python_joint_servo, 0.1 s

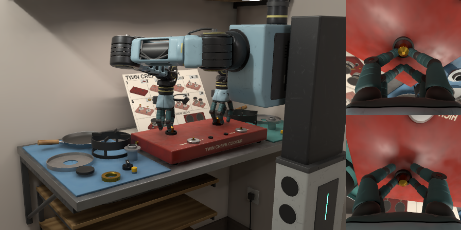R joints 44 39 -56 112 -121 103 136, 421 -150 85, 0 0 -100, -21 98 0, 28, tips 19 -23 131, 19 22 131, -19 21 131, -19 -21 131. L joints 89 35 -106 101 -94 74 -163, 459 118 84, 0 1 -100, -66 75 0, 13, tips 19 14 130, 19 -14 130, -19 -4 127, -19 6 127. Torso joints 714. Base. Camera -664 938 464, 77 -59 -23, -60 -80 1
right.servo_j([0.777, 0.689, -0.970, 1.960, -2.117, 1.802, 2.382])
right.gripper.move(0.028)
right.move_thumb(0.019, -0.023, 0.131)
right.move_index(0.019, 0.022, 0.131)
right.move_middle(-0.019, 0.021, 0.131)
right.move_ring(-0.019, -0.021, 0.131)
left.servo_j([1.555, 0.616, -1.845, 1.759, -1.648, 1.299, -2.839])
left.gripper.move(0.013)
left.move_thumb(0.019, 0.014, 0.130)
left.move_index(0.019, -0.014, 0.130)
left.move_middle(-0.019, -0.004, 0.127)
left.move_ring(-0.019, 0.006, 0.127)
torso.move(0.714)
base.move(0.000, 0.000, 0.000)

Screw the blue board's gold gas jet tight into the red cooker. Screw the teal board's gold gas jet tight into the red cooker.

right.servo_j([0.849, 0.749, -1.042, 1.950, -2.054, 1.740, 1.742])
right.gripper.move(0.011)
right.move_thumb(0.019, -0.013, 0.131)
right.move_index(0.019, 0.013, 0.131)
right.move_middle(-0.019, 0.016, 0.131)
right.move_ring(-0.019, -0.017, 0.131)
left.servo_j([1.555, 0.613, -1.844, 1.763, -1.648, 1.298, -2.833])
left.gripper.move(0.000)
left.move_thumb(0.019, -0.004, 0.122)
left.move_index(0.021, 0.014, 0.114)
left.move_middle(-0.019, 0.014, 0.116)
left.move_ring(-0.019, -0.013, 0.116)
